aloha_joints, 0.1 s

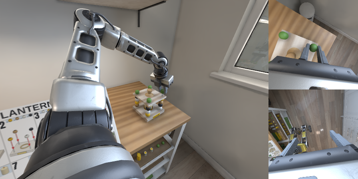R joints 6 138 21 91 -38 109 -163, 305 -352 446, 0 0 -100, 0 -100 0, 110. L joints -20 126 2 104 -76 45 40, 469 441 173, 39 12 -91, 29 -96 0, 26. Torso joints 367. Base. Head 62 30. Camera 83 80 466, 41 77 -50, 88 -47 0
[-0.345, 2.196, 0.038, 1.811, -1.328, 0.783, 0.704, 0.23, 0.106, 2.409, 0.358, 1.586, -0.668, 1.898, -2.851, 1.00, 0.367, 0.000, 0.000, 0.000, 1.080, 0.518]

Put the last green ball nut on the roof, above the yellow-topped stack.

[-0.354, 2.193, 0.032, 1.814, -1.341, 0.770, 0.712, 0.11, 0.106, 2.409, 0.358, 1.586, -0.668, 1.898, -2.851, 1.00, 0.367, 0.000, 0.000, 0.000, 1.078, 0.519]
